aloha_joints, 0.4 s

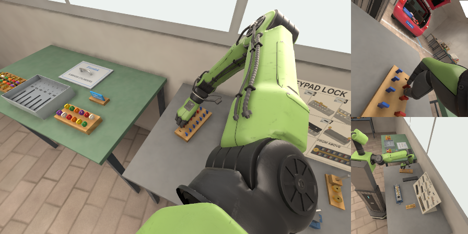R joints -59 113 91 45 31, 366 -383 40, 15 9 -98, -2 100 8, 4, tips 15 33 125, 15 60 126, 7 44 74, -10 40 66. Torso joints 729. Base. Head -46 52. Camera 103 -55 628, 43 -44 -78, -72 -70 0
[-1.032, 1.977, 1.593, 0.792, 0.545, 0.04, 0.015, 0.033, 0.125, 0.015, 0.060, 0.126, 0.007, 0.044, 0.074, -0.010, 0.040, 0.066, 0.729, 0.000, 0.000, 0.000, -0.799, 0.900]

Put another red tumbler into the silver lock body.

[-1.036, 1.977, 1.592, 0.790, 0.542, 0.00, 0.015, 0.038, 0.125, 0.016, 0.055, 0.126, 0.007, 0.044, 0.073, -0.010, 0.040, 0.066, 0.730, 0.000, 0.000, 0.000, -0.798, 0.900]
